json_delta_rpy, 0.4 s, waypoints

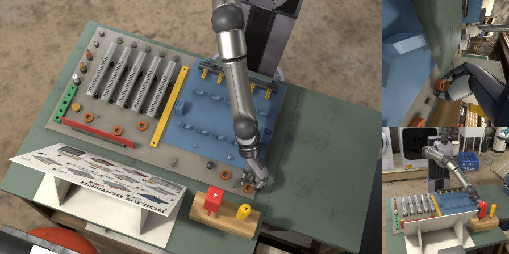R 658 140 22, 60 -16 -79, 26 97 0, 14, tips 13 20 104, 13 57 105, 5 36 59, -9 34 53. Base. Camera 1071 61 1344, -37 -11 -92, -33 94 3

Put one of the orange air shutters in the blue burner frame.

{"arm": {"position": {"x": 0.0, "y": 0.0, "z": 40.0}, "grip": 0.01, "thumb": {"thumb_x": 1.9, "thumb_y": 14.8, "thumb_z": -4.1}, "index": {"index_x": 1.8, "index_y": -14.6, "index_z": -3.9}, "middle": {"middle_x": 0.0, "middle_y": 0.0, "middle_z": -3.0}, "ring": {"ring_x": 0.0, "ring_y": 0.0, "ring_z": -2.0}}, "base": {"forward": 0.1, "left": 0.2, "turn_left": 0.0}}
